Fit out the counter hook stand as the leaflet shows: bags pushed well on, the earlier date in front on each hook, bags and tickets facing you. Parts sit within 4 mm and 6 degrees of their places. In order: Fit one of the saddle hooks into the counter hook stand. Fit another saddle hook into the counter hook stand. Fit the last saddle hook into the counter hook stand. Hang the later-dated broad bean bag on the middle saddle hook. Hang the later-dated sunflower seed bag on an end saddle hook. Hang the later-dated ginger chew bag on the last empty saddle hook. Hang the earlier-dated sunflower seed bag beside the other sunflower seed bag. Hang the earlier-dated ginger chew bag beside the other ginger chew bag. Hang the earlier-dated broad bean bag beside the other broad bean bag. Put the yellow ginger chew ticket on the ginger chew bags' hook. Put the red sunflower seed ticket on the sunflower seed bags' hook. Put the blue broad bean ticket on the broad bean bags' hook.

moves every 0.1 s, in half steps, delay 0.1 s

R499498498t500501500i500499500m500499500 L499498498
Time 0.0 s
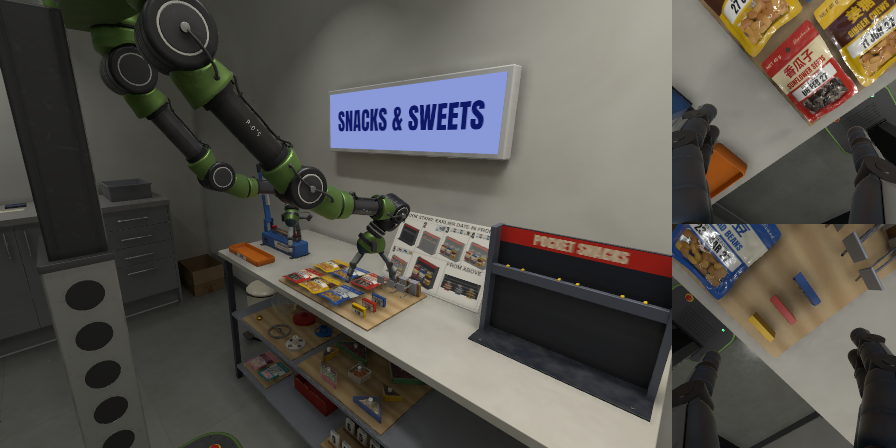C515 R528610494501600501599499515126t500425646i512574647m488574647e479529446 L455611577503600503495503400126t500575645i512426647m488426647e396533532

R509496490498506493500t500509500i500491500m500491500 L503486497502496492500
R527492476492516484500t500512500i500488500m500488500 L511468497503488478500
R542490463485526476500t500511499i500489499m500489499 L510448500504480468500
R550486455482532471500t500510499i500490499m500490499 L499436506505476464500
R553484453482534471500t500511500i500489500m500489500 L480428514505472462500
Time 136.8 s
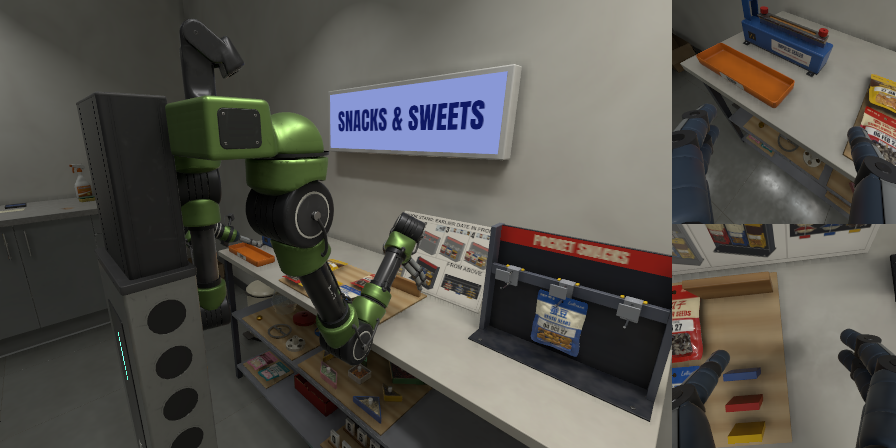C515 R556615504530592526568499426111t500435645i512564646m488563647e507617421 L404606566523558579596500472126t500575645i512426647m488426647e407626467

R449508634477500527500
R449508634477500527500
R449508634477498525500
R449508634477498525500
R452510630477500525500
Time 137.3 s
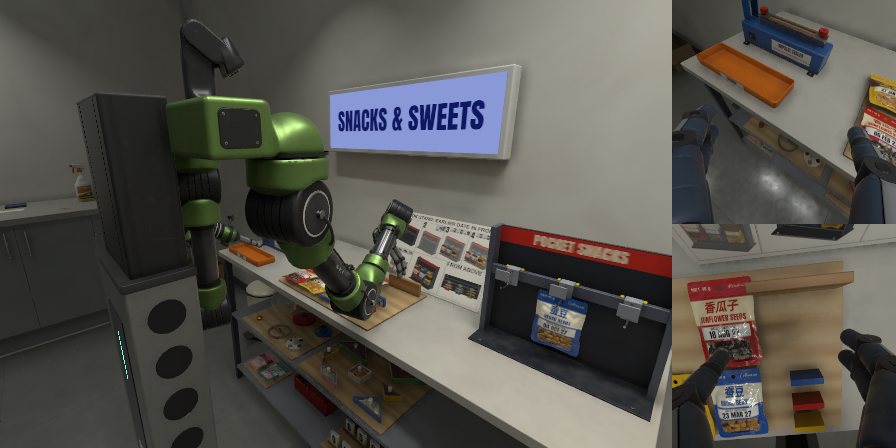C515 R545617532511599508568498427111t500435645i512564646m488563647e513603445 L404606567523558579596500472126t500575645i512426647m488426647e407626467

R458520615480500524500
R463534594485500519500
R475556562491500512500
R486570532
R496558509
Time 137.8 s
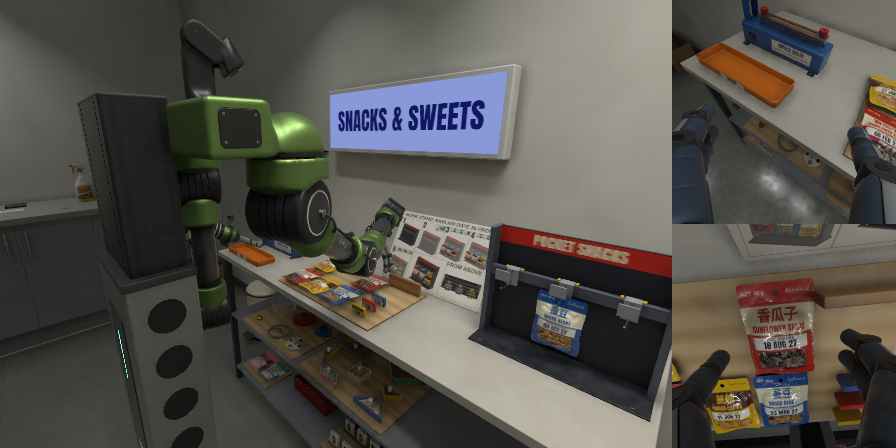C515 R537624552497600495568498427111t500435645i512564646m488563647e515582464 L403607567523558579596500472126t500575645i512426647m488426647e407626467

R500534500
R502512499502500500500
hold
hold
hold
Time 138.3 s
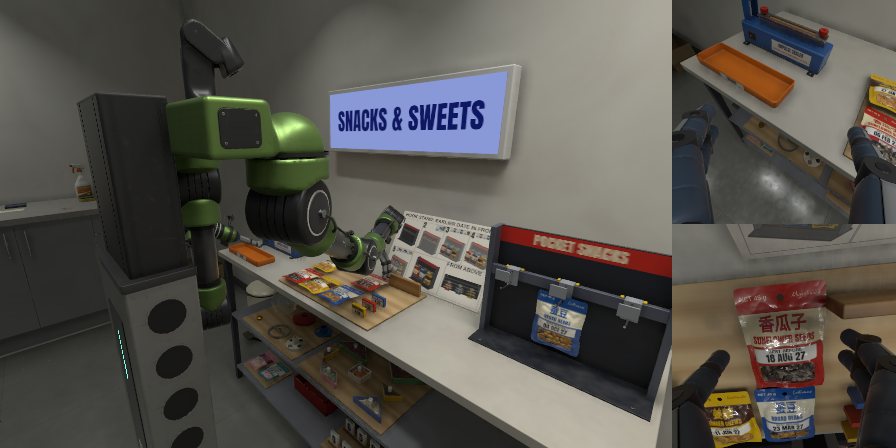C515 R537630553497600495568499427111t500435645i512564646m488563647e515581465 L403606567523558579596500472126t500575645i512426647m488426647e407626467

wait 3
R501498496
hold
hold
R491512486502500500500t500504501i500498501m500499500
R483526475t500505501i500497501
R481536475t500503501i500498501
R486538482t500499500i500500499
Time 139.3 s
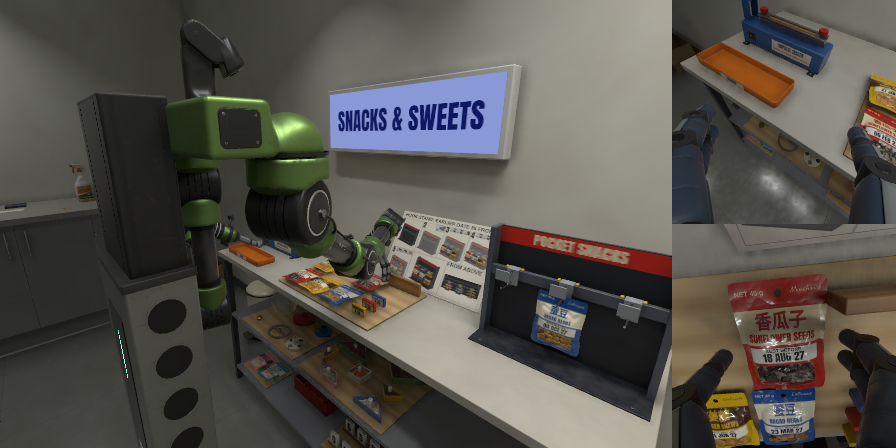C515 R536633551496600496568499427106t500439646i512562647m488563647e514584463 L404606567523558579596500472126t500575645i512426647m488426647e407626467

R492538490
R496538493
R499526496
hold
hold
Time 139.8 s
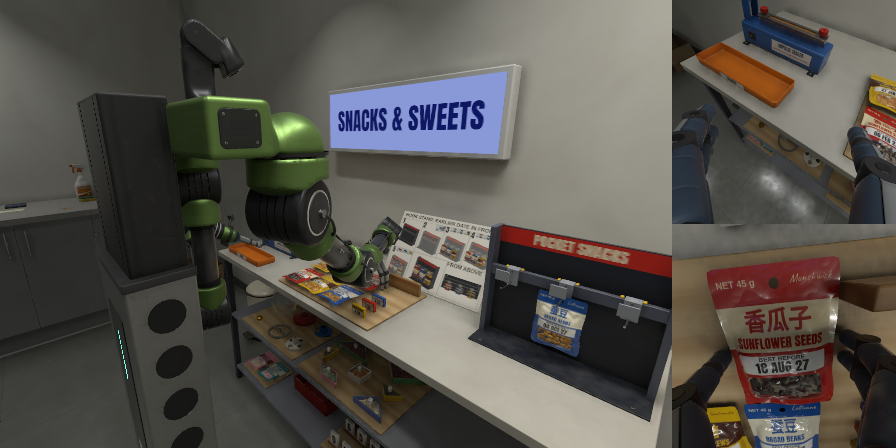C515 R534640550496600496568499427108t500437646i512562646m488563647e513588460 L404606567523558579596500472126t500575645i512426647m488426647e407626467

Ri500500501
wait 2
Rt500505500i500495500m500496500
hold
Rt500499500m500496500
Ri500495500m500501500
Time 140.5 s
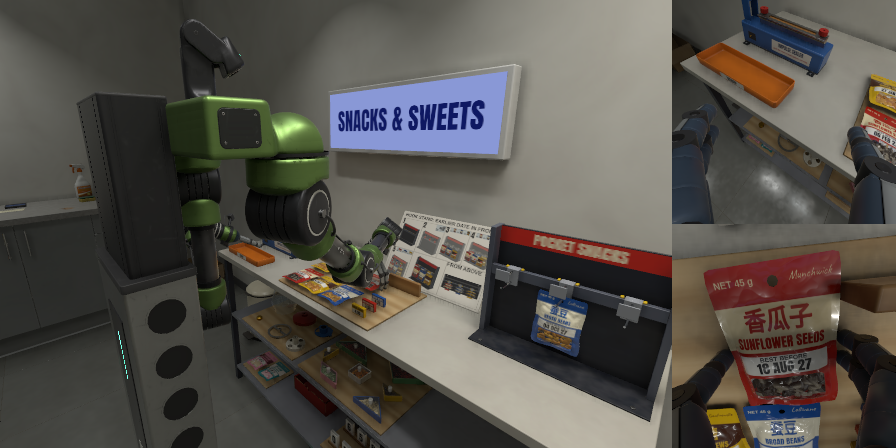C515 R534640550496600496568499427103t500440646i512560646m488560647e513588460 L404606567523558579596500472126t500575645i512426647m488426647e407626467

Ri500495500
R499500498i500494500
Ri500494501
Rt500502501i500498501m500499500
Rt500505501i500496501m500497500
hold
Ri500495500
Ri500494500m500498500
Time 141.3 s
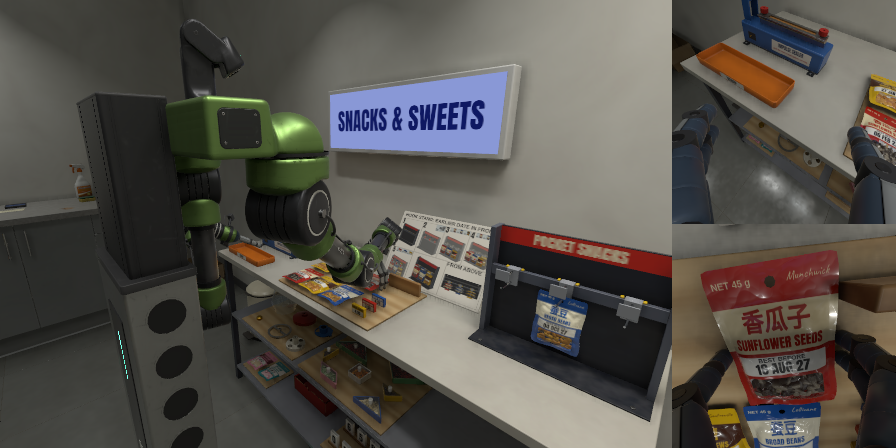C515 R534640550497600496568499427101t500439646i512557646m488559647e513588460 L404606567523558579596500472126t500575645i512426647m488426647e407626467

Rt500503500
Rt500504500i500494501
Ri500494501m500498500
hold
R500494498
R501466496
R501432496i500494501
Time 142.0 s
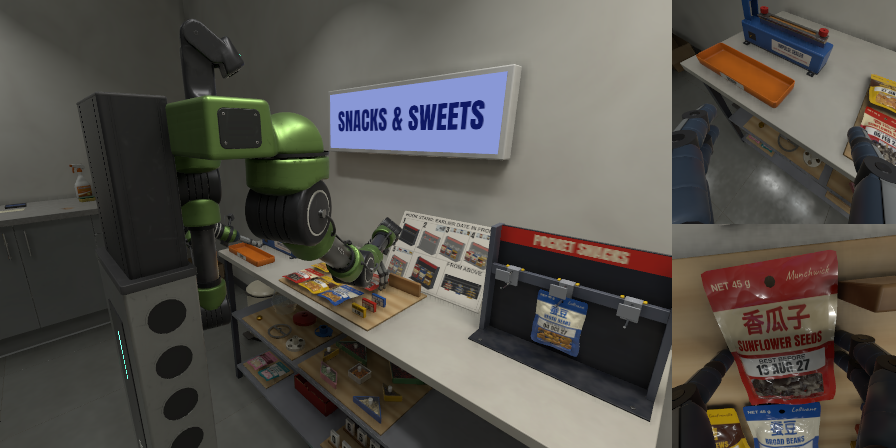C515 R534640550497600495568499427099t500440646i512555646m488557647e513588460 L404606567523558579596500472126t500575645i512426647m488426647e407626467

R502410490502498500500
R507406479505500497500
R517420455508500492500i500496500
R528438429512500486500
R539458400517500481500
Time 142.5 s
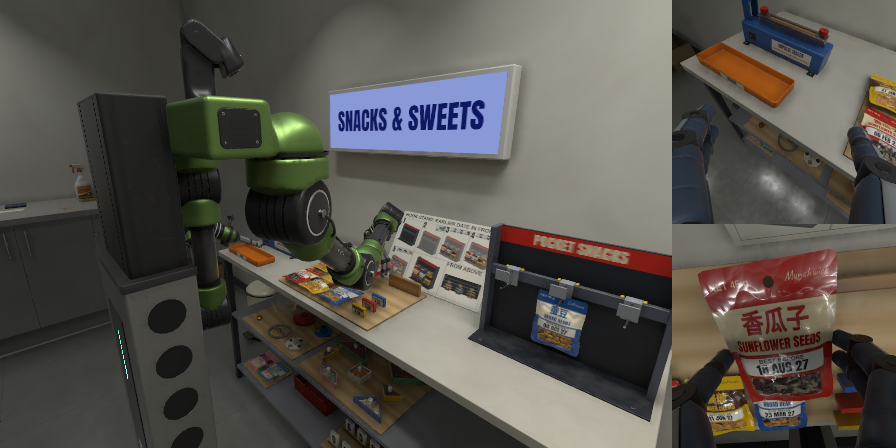C515 R536624546499600499569500427098t500440646i512554647m488557647e513589459 L403606567523558579596500472126t500575645i512426647m488426647e407626467

R545472381520500478500
R550480370523500475500
R551484364523500475500
R554484363525500473500
R553486365525500473500t500503500m500499500
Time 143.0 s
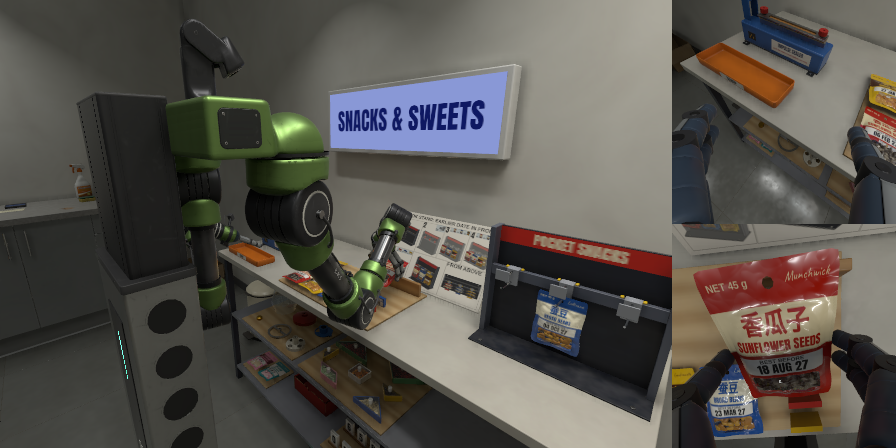C515 R546618522515598515569500427097t500440646i512553646m488556647e511607440 L404606567523558579596500472126t500575645i512426647m488426647e407626467

R553486365525500473500
R553486365523500473500
R553486365523500473500
R553486365523500473500
R553486365525502473500
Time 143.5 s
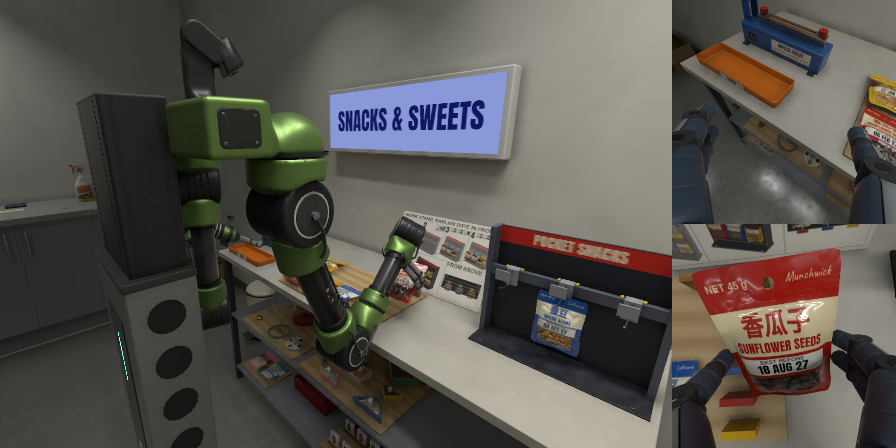C515 R558615495533589532569500427096t500441645i512553646m488556647e505619418 L404606566523558579596500472126t500575645i512426647m488426647e407626467

R551486366525502473500
R551486366525502473500t500503500i500495500m500498500
R553486367523500473500
R556486370523502475500
R562488373525502475500
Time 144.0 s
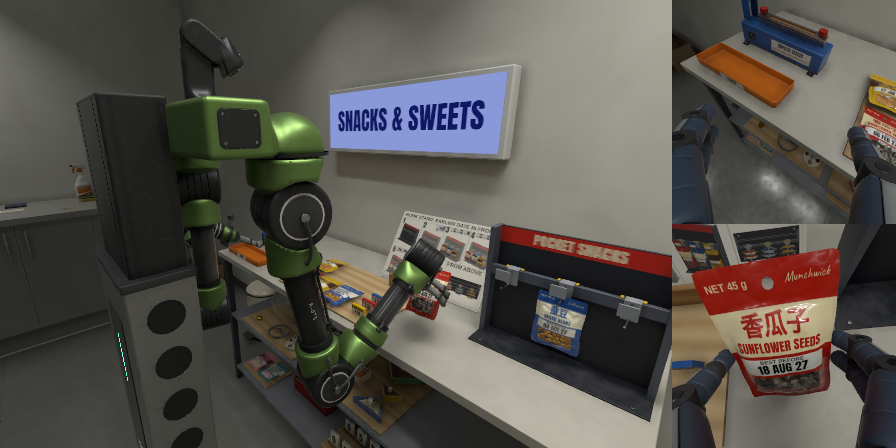C515 R568613471547576545569501427095t500441645i512553646m488555647e495624399 L404606566523557579596500472126t500575645i512426647m488426647e407626467

R569488379527504476500
R576490383527504476500
R582492392526504478500
R585494403526504479500
R585498430521504482500
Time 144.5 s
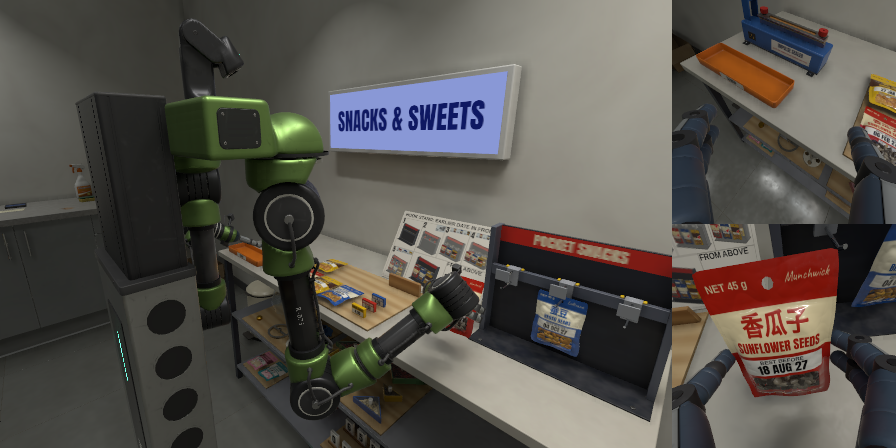C515 R585610445560555558568503427095t500442645i512552646m488555647e490625393 L404606566523557579596500472126t500575645i512426647m488426647e407626467

R582504458515504487500
R578508492
R568512515
R547508518
R524504512
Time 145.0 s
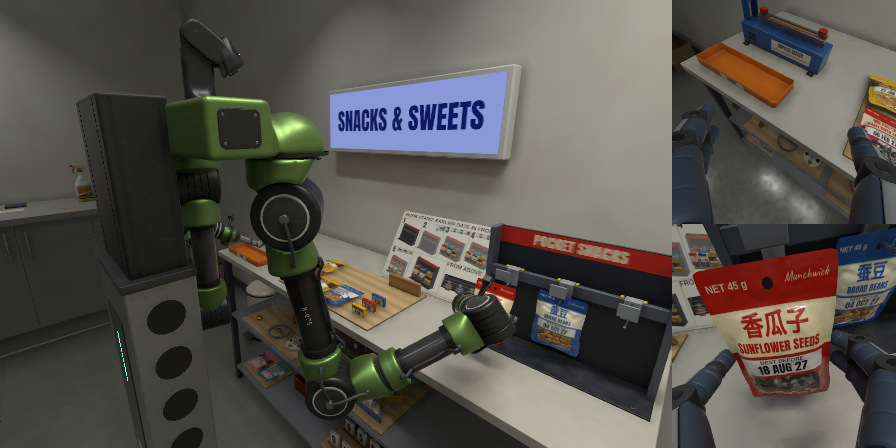C515 R601611440564546561567505426094t500442645i512552646m488555647e499624392 L404606566523557579596500472126t500575645i512426647m488426647e407626467

hold
hold
hold
hold
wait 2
R498498500
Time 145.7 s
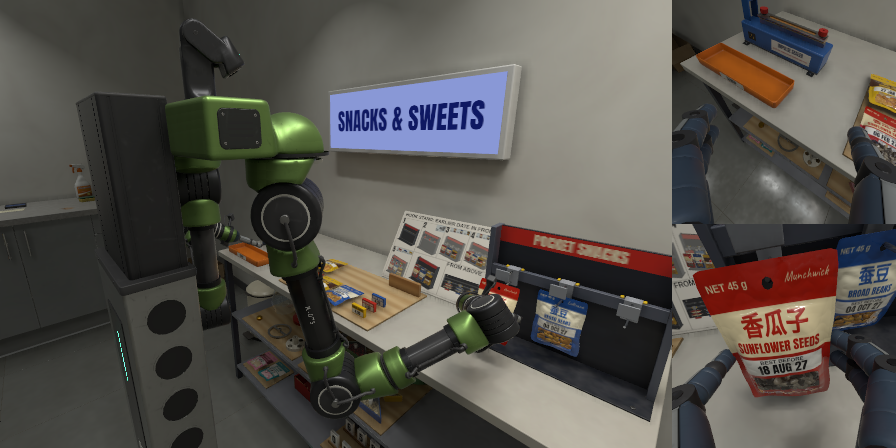C515 R603612441564546561567505426094t500442645i512552646m488555647e501624392 L404606566523557579596500472126t500575645i512426647m488426647e407626467

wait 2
R501498504492502508500t500504501i500495500m500498500
R504496509482504514500
R505496512482504514500
R506502510
R508504508
R506506508
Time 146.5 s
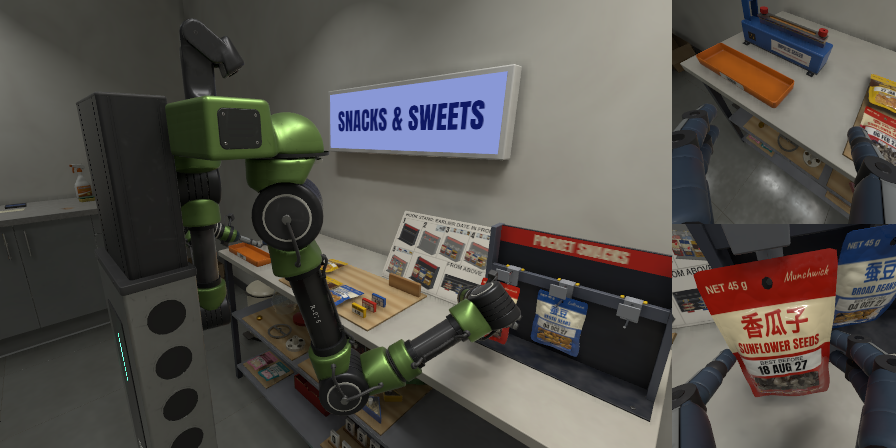C515 R604612443562555556565503424093t500442645i512552646m488554646e505623393 L404606566523558579596500472126t500575645i512426647m488426647e407626467

R505502505
hold
hold
hold
hold
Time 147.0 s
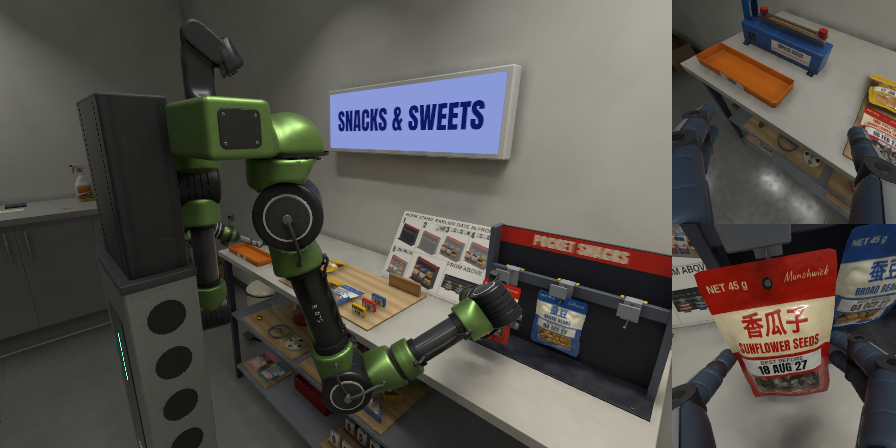C515 R605613444562556556565503424093t500443646i512551646m488554646e506622393 L404606566523557579596500472126t500575645i512426647m488426647e407626467

R505504505505500495500
R510508511511500488500
R515512514516500485500
R517512516517500481500
R519512517519500480500
R520510519520500478500
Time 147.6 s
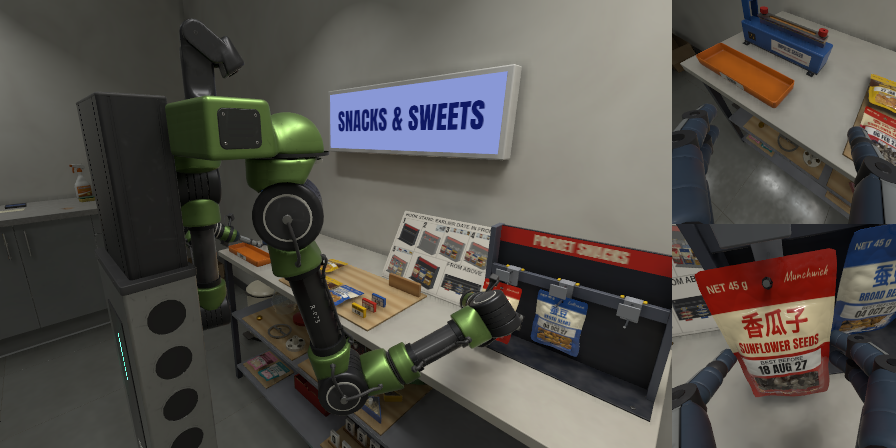C515 R608614446565547559565504424092t500443646i512551646m488554646e504623393 L404606566523557579596500472126t500575645i512426647m488426647e407626467

R523508522520502478500
R527504525519502480500
R530502528517500480500
R532502528517500481500
R534502531517500481500
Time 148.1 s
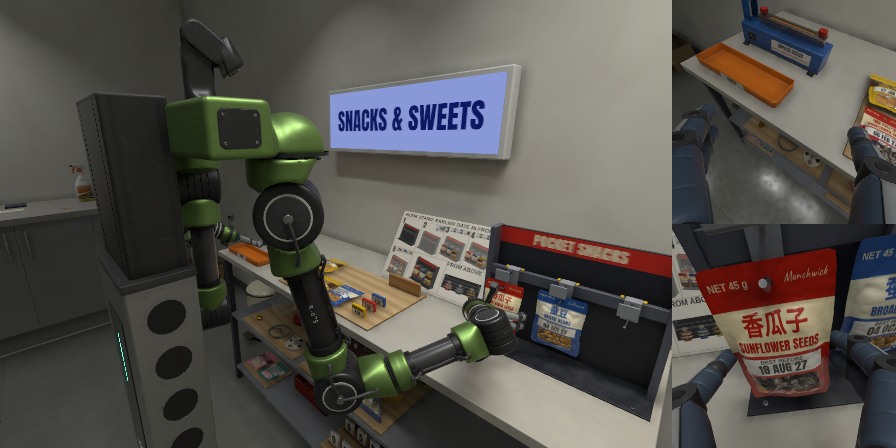C515 R613616451571529564566505425092t500443646i512551646m488554646e503623394 L404606566523557579596500472126t500575645i512426647m488426647e407626467

R532502530516500483500
R523502522512500486500
R512504511
R503504505503500497500
hold
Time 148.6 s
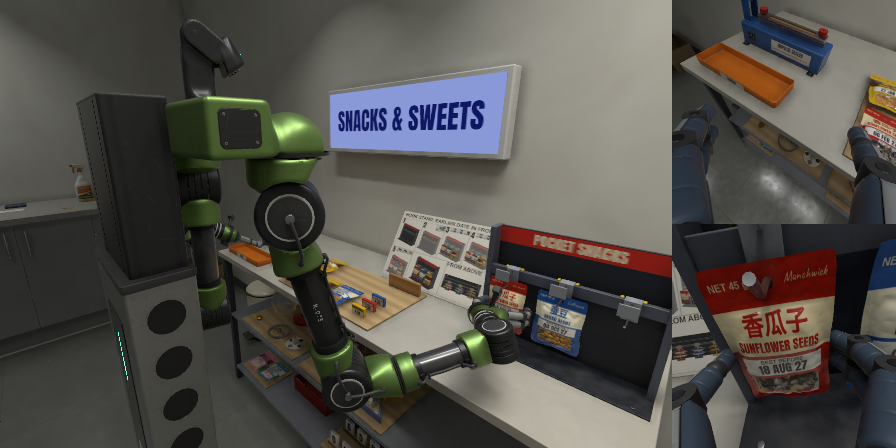C515 R619616457573515566567505425092t500443646i512551646m488554646e506623395 L404606566523557579596500472126t500575645i512426647m488426647e407626467

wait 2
Ri500497500
Rt500501500i500499500m500499500
Rt500499500i500501500m500501500
Rt500498500i500502500m500503500
Rt500496500i500503500m500504500
Rt500495500i500504500m500505500
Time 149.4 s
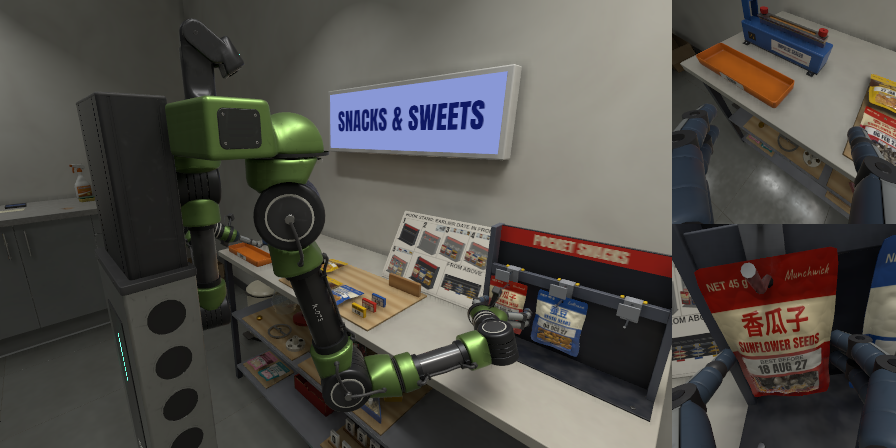C515 R619617457573514567567505426095t500442646i512553646m488555647e506623395 L404606566523557579596500472126t500575645i512426647m488426647e407626467

Rt500493500i500511500m500507500
Rt500497500i500509500m500506500
Rt500499500i500506500
hold
hold
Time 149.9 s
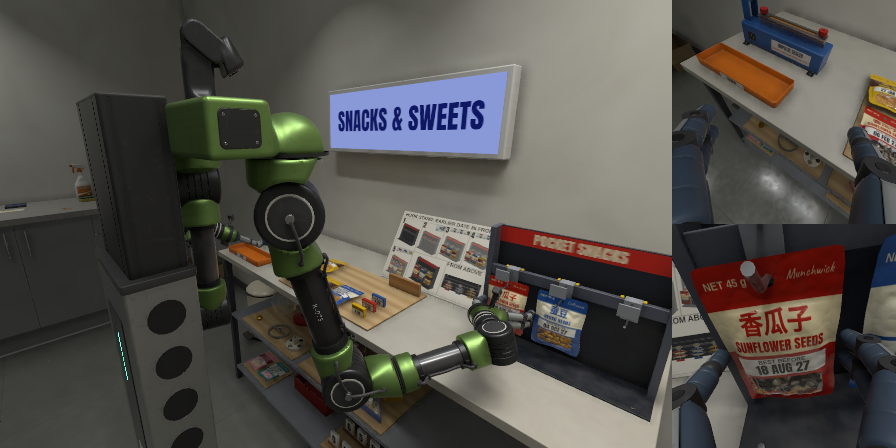C515 R619617457573514566567505426110t500435646i512563646m488563647e506623395 L404606566523557579596500472126t500575645i512426647m488426647e407626467

hold
R476498480t500499500
R452496460498500501500
R423488442490498506500
R404478436483498510500
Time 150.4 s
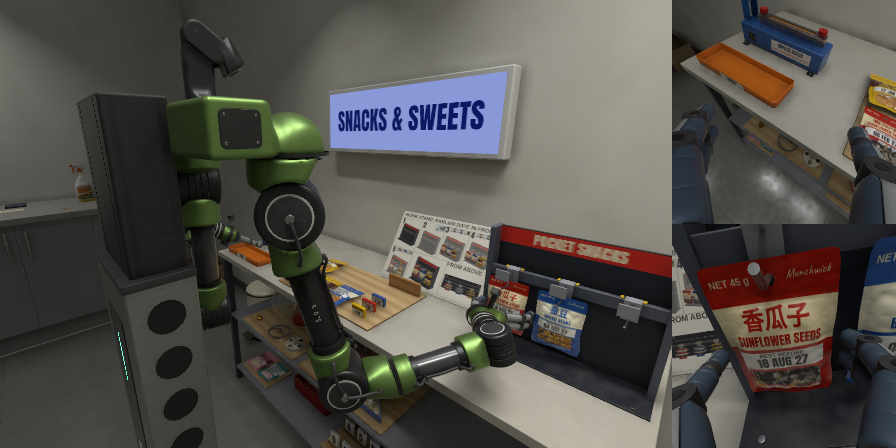C515 R617617454573515566567505426111t500435646i512564646m488563647e503623394 L404606566523558579596500472126t500575645i512426647m488426647e407626467

R393474441475496517500
R390472453472498520500
R392476480469498525500
R396478506469498527500
R401482536468498531500
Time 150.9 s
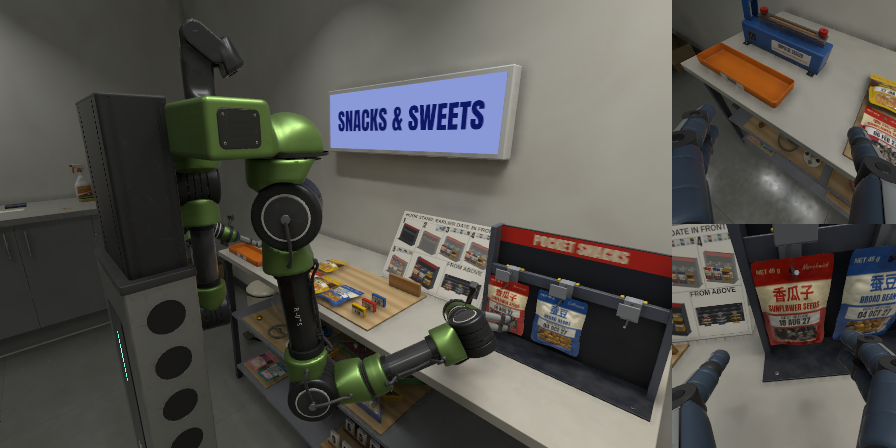C515 R596613444570533564567501426112t500435646i512564646m488563647e489625392 L404606566523557579596500472126t500575645i512426647m488426647e407626467

R404488555469498534500
R406490572469500534500
R406494580472500530500
R405498586474500529500
R404502592477500525500
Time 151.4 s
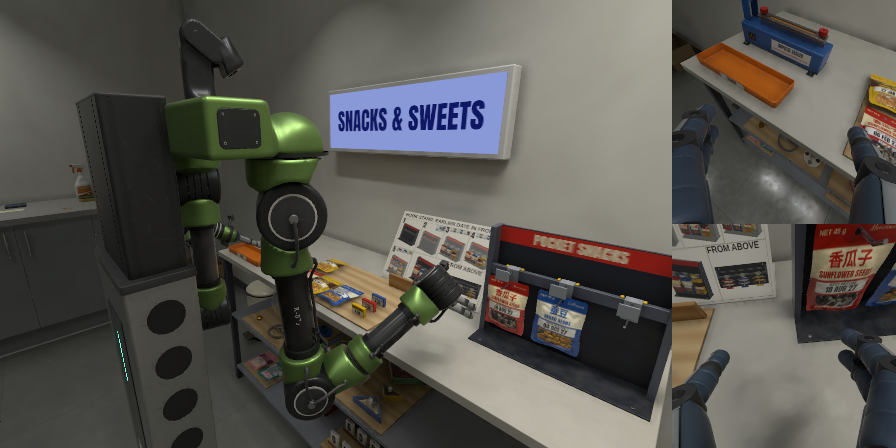C515 R576611455559561553568499426112t500435646i512564646m488563647e487626393 L404606566523557579596500472126t500575645i512426647m488426647e407626467

R403504596478498523500
R402504600480498522500
R402504600480498522500
R402506600480500522500
R402506600480500522500
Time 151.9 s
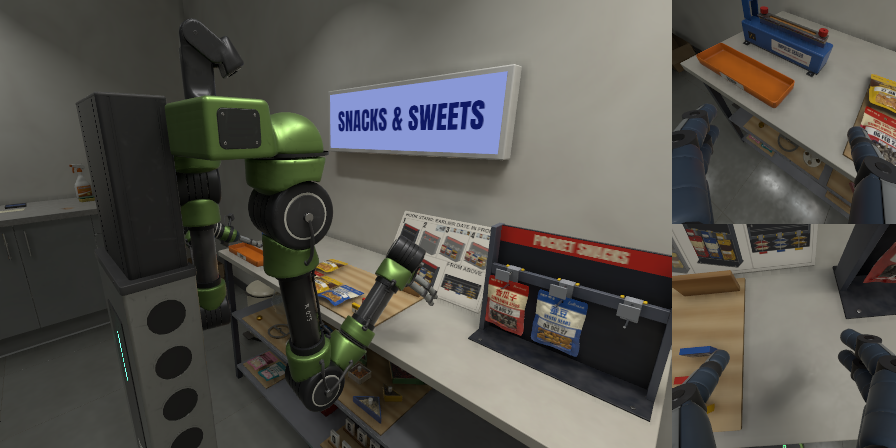C515 R556612475547578542568499427112t500435646i512564646m488563647e490625398 L404606566523558579596500472126t500575645i512426647m488426647e407626467

R401506602480500522500
R401506602482498522500
R403508602482498522500
R403508602482498522500
R403508602480500522500
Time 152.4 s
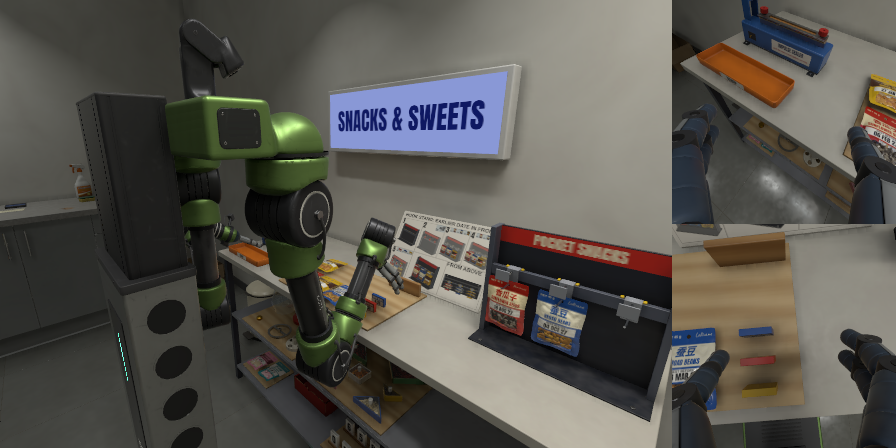C515 R536614496534589530568499427112t500435646i512564646m488563647e495623412 L404606567523558579596500472126t500575645i512426647m488426647e407626467

R402506600480500522500
R402506600480500522500
R402506600482500522500
R404508600482500522500
R404508600482500522500
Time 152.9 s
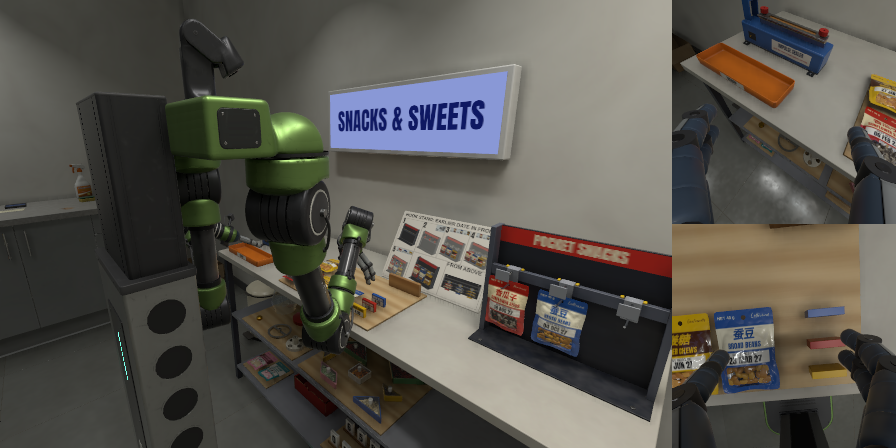C515 R516617517520597516568498427112t500435646i512564646m488563647e495616431 L404606567523558579596500472126t500575645i512426647m488426647e407626467

R404508600480500522500
R404508600480498522500
R406510599482498522500
R417518587485500521500
R431532572488500518500
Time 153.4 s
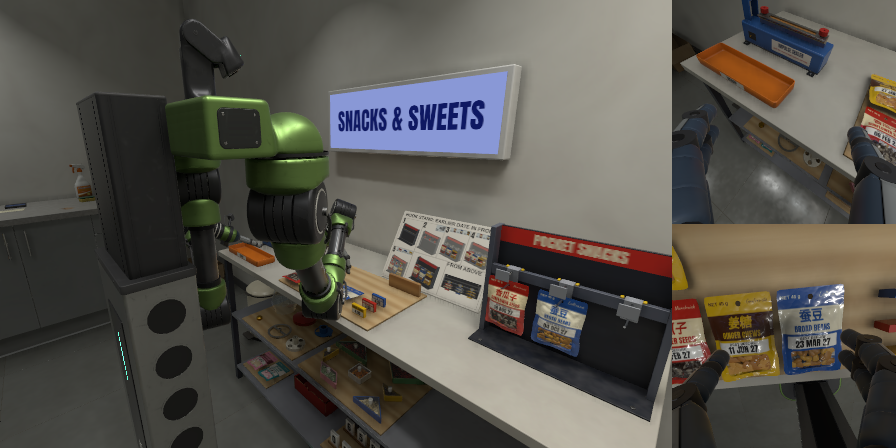C515 R496619538505600501568498427112t500435646i512564646m488563647e492605450 L403606567523558579596500472126t500575645i512426647m488426647e407626467

R456556545
R476570523
R492558506
R498534500
hold
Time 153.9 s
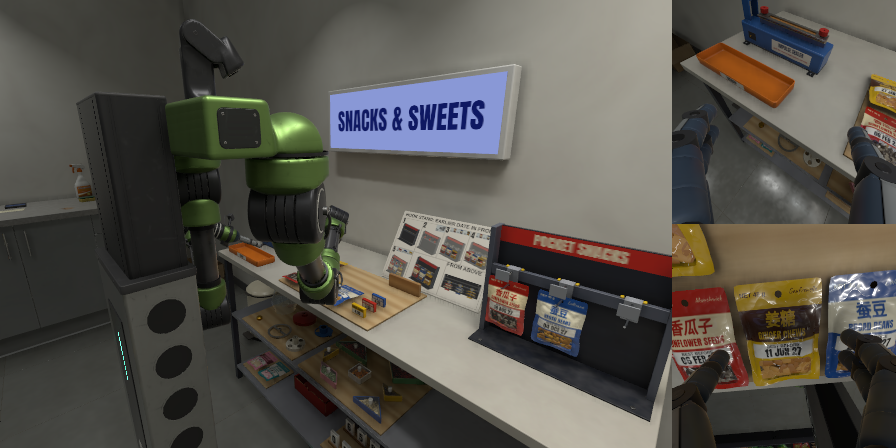C515 R486629547497600495568498427112t500434646i512564646m488563647e490600456 L404606567523558579596500472126t500575645i512426647m488426647e407626467

hold
hold
hold
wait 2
R503498497
hold
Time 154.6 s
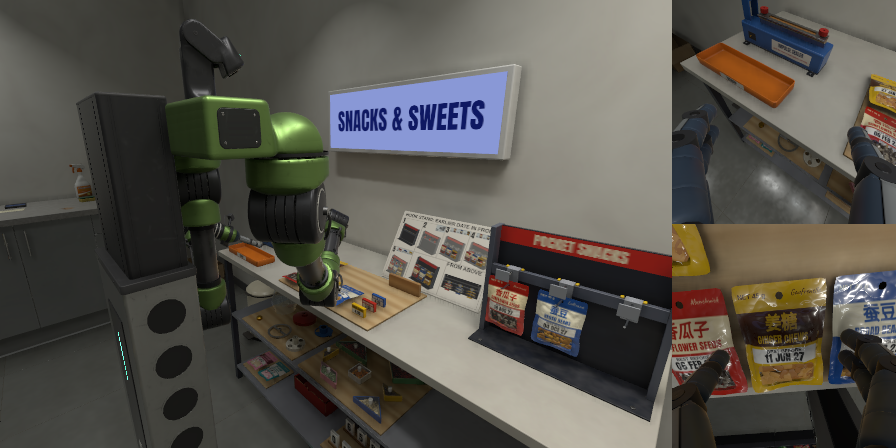C515 R486631548497600496569499427112t500434646i512564646m488563647e489601455 L404606567523558579596500472126t500575645i512426647m488426647e407626467

hold
hold
R492510490500500502500t500501500i500498500
R484522482t500503501i500496501m500498501
R482532481t500502500i500499500m500499500
R487536487t500503501i500497501m500497501
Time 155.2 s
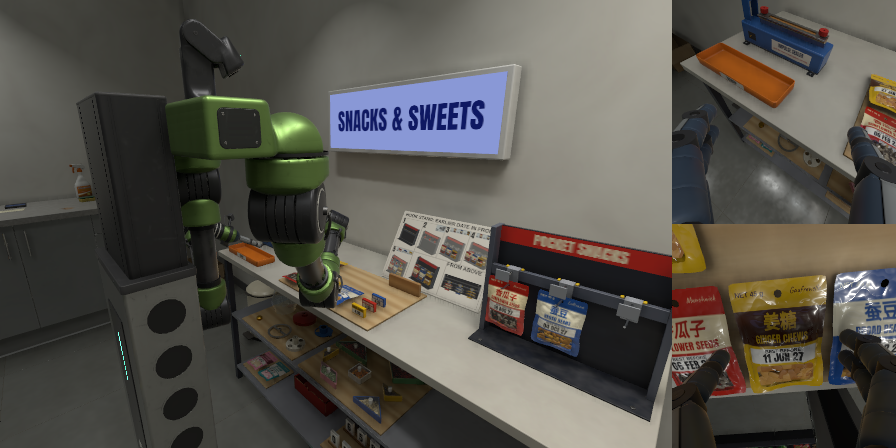C515 R486633547496600495569499427110t500435646i512562646m488563647e489602454 L404606567523558579596500472126t500575645i512426647m488426647e407626467

R494536492t500502500m500498500
R497534495t500500499i500501500m500500499
R497524495t500499499m500501499
R499514496t500498499
R499508496m500502500
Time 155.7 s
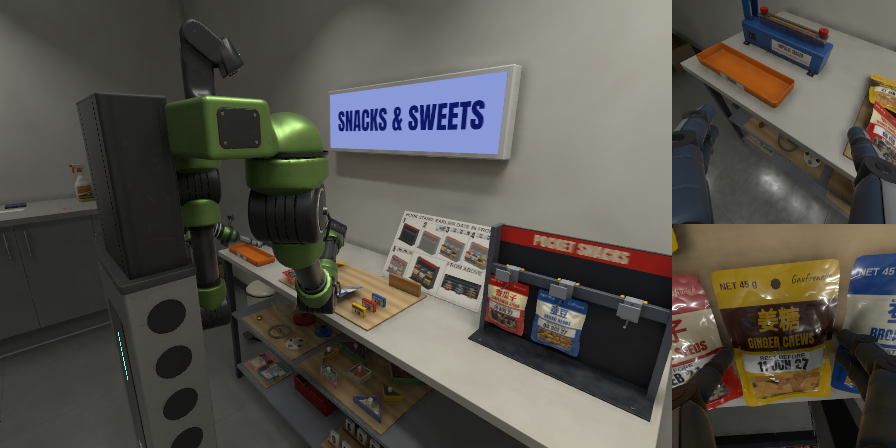C515 R484639545496600496569499427105t500438646i512561647m488560647e488604451 L404606567523558579596500472126t500575645i512426647m488426647e407626467

Rt500498500
Ri500502500m500502500
Rm500502500
hold
Rt500505500i500496500m500495500
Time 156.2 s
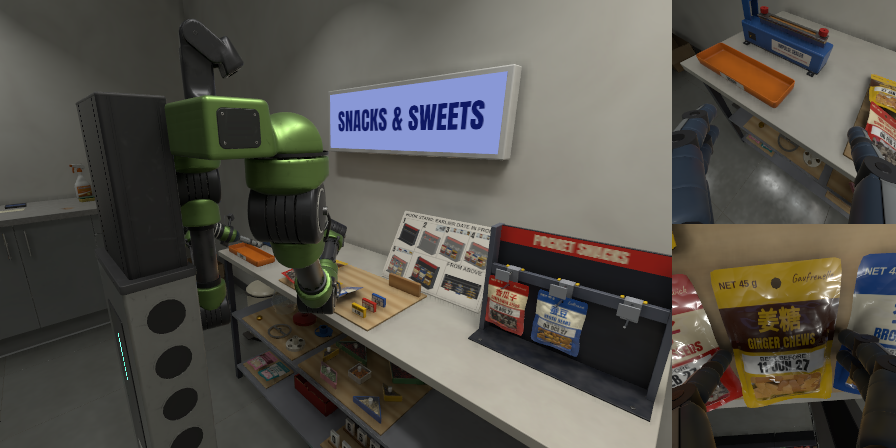C515 R484639545496600496569499427107t500437645i512562647m488562647e488604451 L404606567523558579596500472126t500575645i512426647m488426647e407626467

Rm500495500
Rt500505500i500496500m500495500
Rt500501500i500499500m500499500
Rt500505501i500497501m500497501
hold
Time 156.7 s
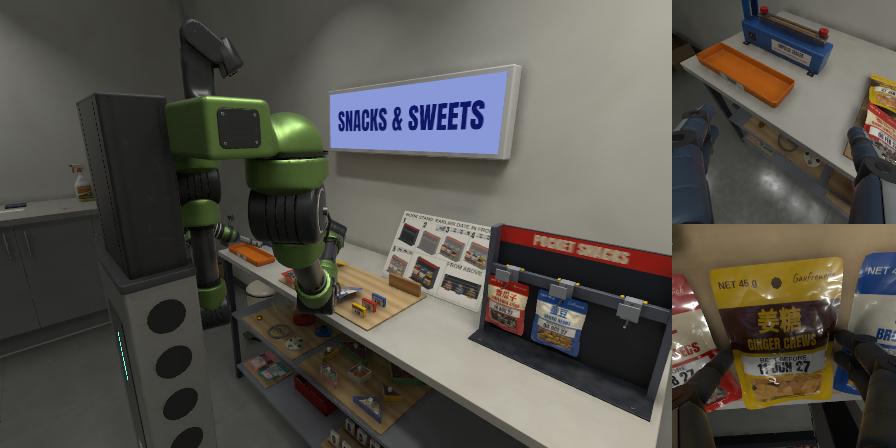C515 R484640545496600495569499427101t500440645i512559647m488558646e488604451 L404606567523558579596500472126t500575645i512426647m488426647e407626467

Rt500506501i500496501m500495501
hold
hold
R501466496
R501432496m500497500
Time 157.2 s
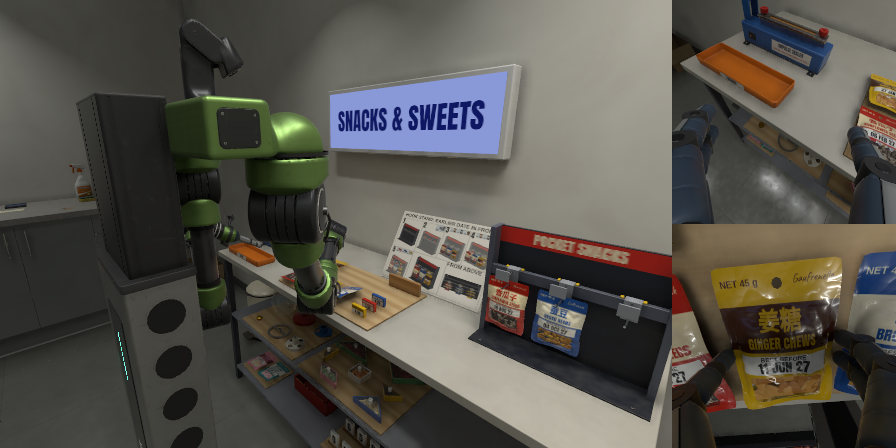C515 R484640545496600495569499427099t500442645i512558647m488557647e488604451 L403606567523558579596500472126t500575645i512426647m488426647e407626467

R508406492t500503501i500498500
R514406483502500499500
R534420463506500493500
R553440443511500488500
R575460421514500483500i500499500m500498500
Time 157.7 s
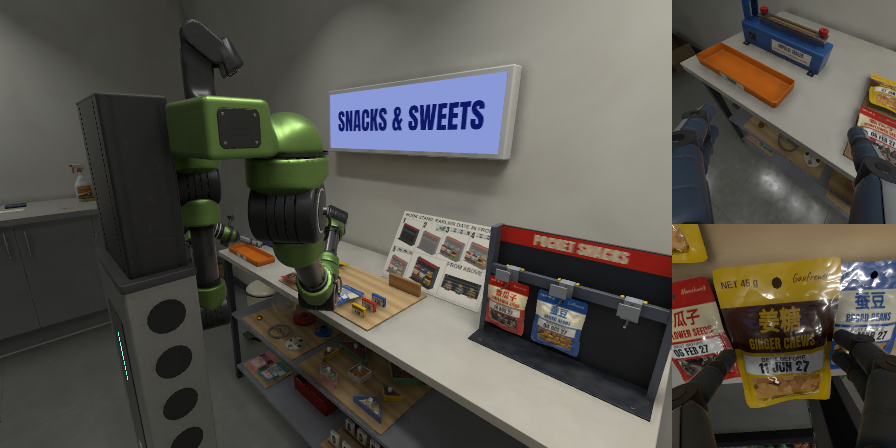C515 R486625543497600497569500427097t500442646i512557647m488557647e489603453 L403606567523558579596500472126t500575645i512426647m488426647e407626467

R589474406517500481500t500502500
R597482398519500480500
R600486395520500478500
R600486393520500478500t500502500i500498500
R600486393520500476500
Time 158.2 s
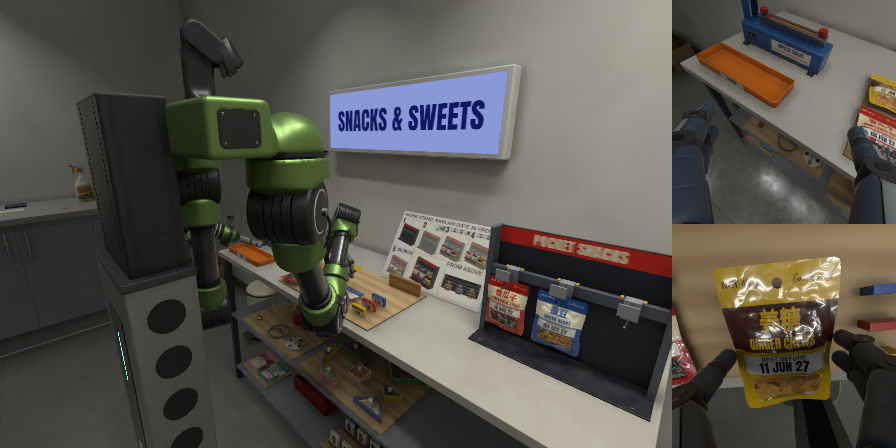C515 R504619525510599510569500427097t500443646i512557647m488557646e493613438 L404606567523558579596500472126t500575645i512426647m488426647e407626467

R602486393520502476500
R602488393520502476500t500503500m500497500
R602488393520500478500
R600488393518500478500
R600488395518500478500
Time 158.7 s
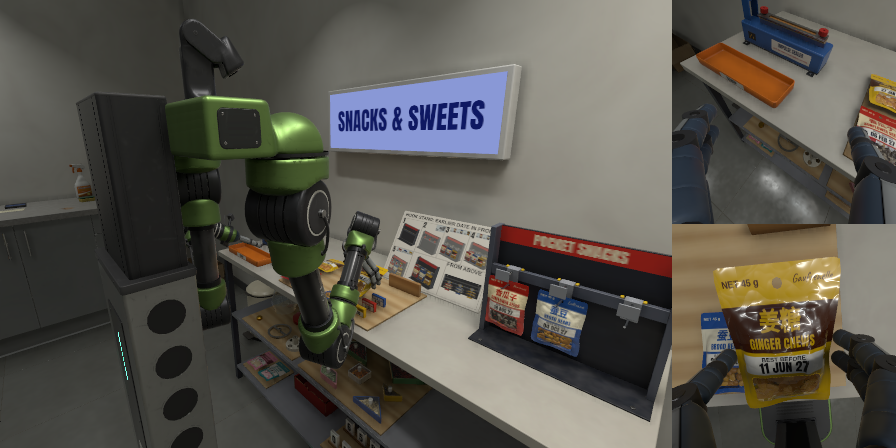C515 R525616504525594524568501427096t500443646i512556647m488556646e495621419 L404606567523558579596500472126t500575645i512426647m488426647e407626467

R600488395520500476500
R602488395520500476500
R600486395520502476500
R600486395520502478500
R600488395520502478500
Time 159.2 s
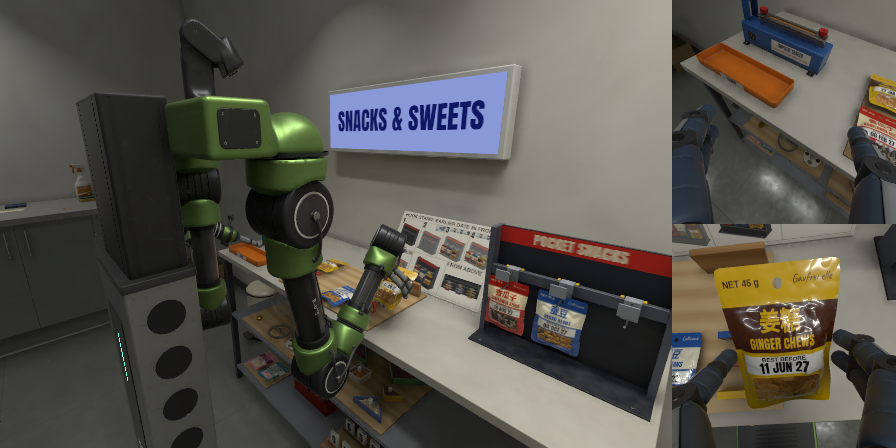C515 R546614483539584538569500427095t500443646i512556647m488556646e492624403 L404606566523557579596500472126t500575645i512426647m488426647e407626467

R600490395520500478500
R600490395517500480500
R600490395517502481500t500503500i500497500m500497501
R600492395515502481500
R598492394514502483500
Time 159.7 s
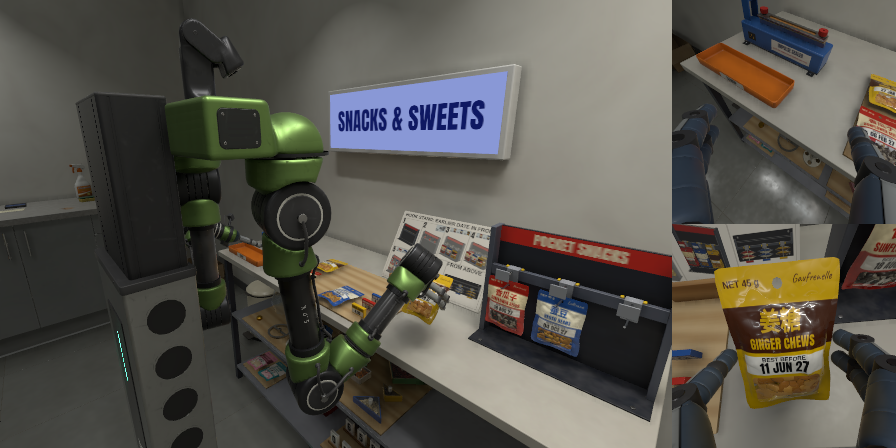C515 R568611462550572549569501427095t500444645i512556647m488556646e490625395 L404606566523557579596500472126t500575645i512426647m488426647e407626467

R598492394512502484500
R598492392512502486500
R598494392510502486500
R596496392509500488500
R596496392509500490500
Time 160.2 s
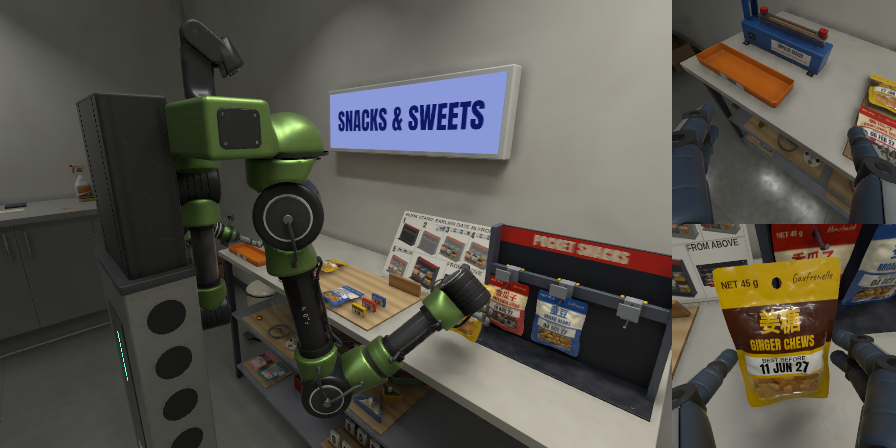C515 R588610441558561555569501427094t500444645i512555647m488555647e497624393 L404606566523557579596500472126t500575645i512426647m488426647e407626467

R596496392509502490500
R596494392507502489500
R596496392507502489500
R596494392506502491500
R596496392508500492500
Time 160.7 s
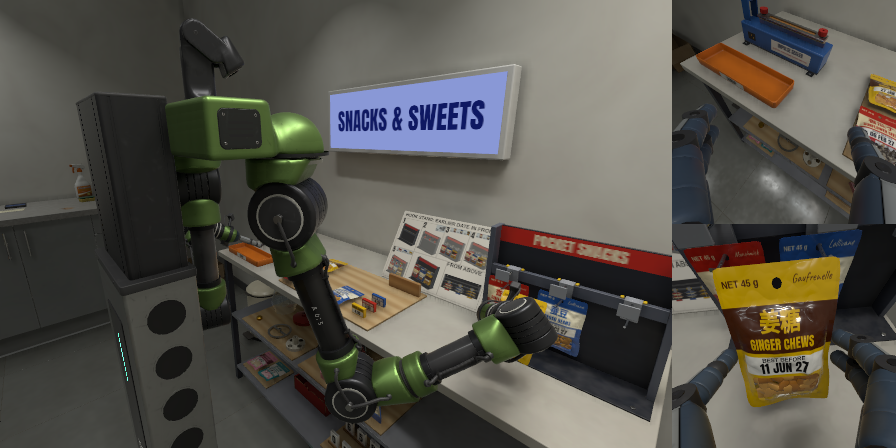C515 R609609419562553558569500427094t500444645i512555647m488555647e512621386 L404606566523557579596500472126t500575645i512426647m488426647e407626467

R596496392506502491500
R595496396506502491500
R593496403506502491500
R587498429506502493500
R582502458503502495500
